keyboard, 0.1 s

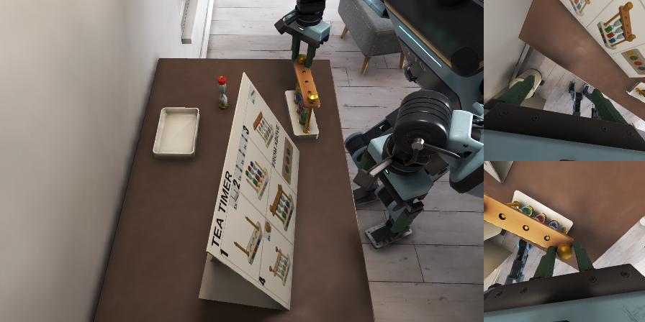R 158 659 836, 0 100 0, -73 0 68, 36. L 249 602 355, 0 100 0, -33 0 94, 110. Base. Camera 809, -1 80 59, 100 1 0

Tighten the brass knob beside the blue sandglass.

R> q11
